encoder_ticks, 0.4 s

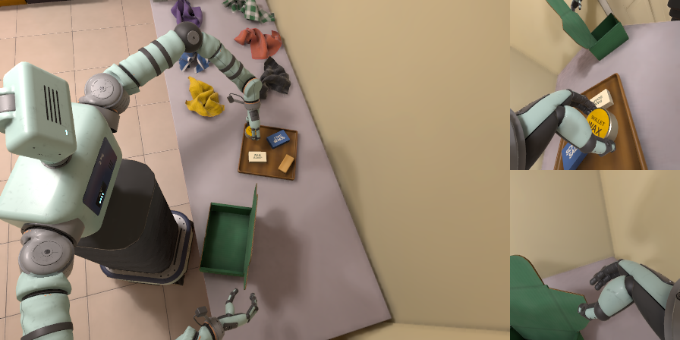R joints 74 86 -97 108 78 11 76, 518 -252 203, 17 85 -50, 98 -19 0, 36, tips 13 15 104, 18 64 105, 3 64 105. L joints 88 73 -128 77 -14 44 66, 487 380 74, 0 0 -100, -45 89 0, 50, tips 12 -5 105, 17 -68 105, 3 -68 105. Torso joints 321. Base. Camera 456 -299 1180, 5 42 -91, 99 10 10
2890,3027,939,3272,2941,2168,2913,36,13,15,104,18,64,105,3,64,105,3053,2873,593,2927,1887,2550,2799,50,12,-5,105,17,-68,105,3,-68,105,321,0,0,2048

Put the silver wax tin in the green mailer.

2892,3028,938,3272,2938,2168,2916,37,13,15,104,18,64,105,3,65,105,3121,2844,588,3066,1855,2412,2952,35,13,-20,104,17,-58,104,4,-63,104,320,0,0,2048
